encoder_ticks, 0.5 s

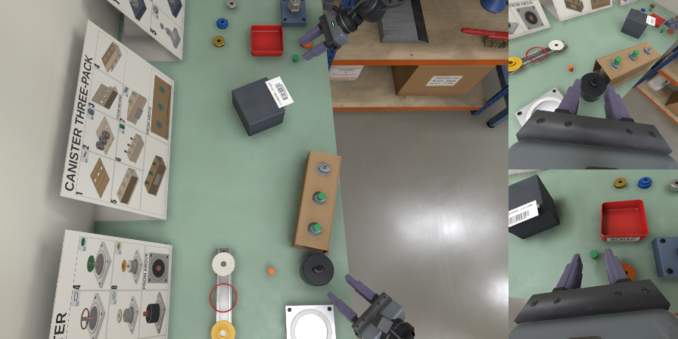R joints 98 70 -116 101 -25 -10 -82, 622 -371 54, 70 23 -68, 31 -95 0, 43. L joints 38 88 -44 122 -31 5 -99, 510 305 136, 61 -54 -57, -66 -75 0, 44. Torso joints 373. Base. Camera 720 333 954, 1 -32 -95, -99 -11 3
3160,2848,730,3199,1767,1939,1111,43,2479,3050,1550,3434,1692,2099,927,44,373,0,0,2048

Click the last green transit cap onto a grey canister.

3125,2802,729,3148,1802,1943,1112,32,2479,3051,1549,3434,1693,2099,927,44,373,0,0,2048
